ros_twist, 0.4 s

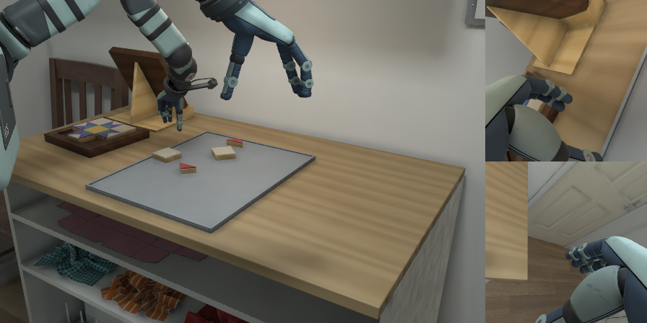R 480 -251 337, 0 0 -100, 100 0 0, 81, tips 13 -10 103, 18 89 104, 3 90 105, -11 90 102. L 468 446 77, 0 4 -100, 27 -96 -4, 62, tips 13 -2 105, 20 -77 106, 6 -77 105, -8 -34 55. Base. Camera 267 -853 499, 27 88 -38, 96 -29 0

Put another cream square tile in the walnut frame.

right_twist: {linear: {x: 0.000, y: -0.001, z: 0.000}, angular: {x: 0.00, y: 0.00, z: 0.00}}
right_gripper: {position: 0.081}
right_thumb: {thumb_x: 0.000, thumb_y: 0.000, thumb_z: 0.000}
right_index: {index_x: 0.000, index_y: 0.000, index_z: 0.000}
right_middle: {middle_x: 0.000, middle_y: 0.000, middle_z: 0.000}
right_ring: {ring_x: 0.000, ring_y: 0.000, ring_z: 0.000}
left_twist: {linear: {x: 0.155, y: -0.153, z: -0.017}, angular: {x: -0.06, y: -0.01, z: -0.35}}
left_gripper: {position: 0.062}
left_thumb: {thumb_x: 0.000, thumb_y: 0.000, thumb_z: 0.000}
left_index: {index_x: 0.000, index_y: 0.000, index_z: 0.000}
left_middle: {middle_x: 0.000, middle_y: 0.000, middle_z: 0.000}
left_ring: {ring_x: 0.000, ring_y: 0.000, ring_z: 0.000}
cmd_vel: {linear: {x: 0.000, y: 0.000}, angular: {z: 0.000}}
